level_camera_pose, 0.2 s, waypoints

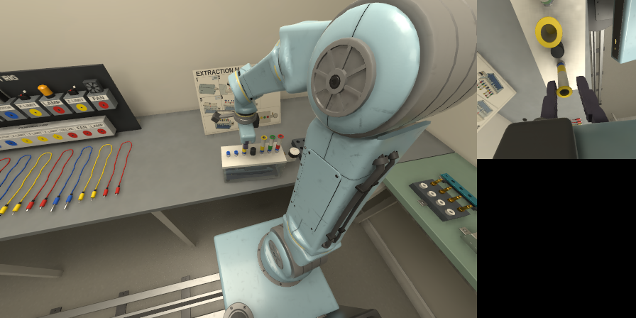R 20 414 415, 0 100 0, 12 0 -99, 29. Base. Head -15 52. Camera 608, 0 79 62, 100 0 0
R505604354500600500512500401029 B500500500 E500500

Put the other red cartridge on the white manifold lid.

R505598354500600500512500401029
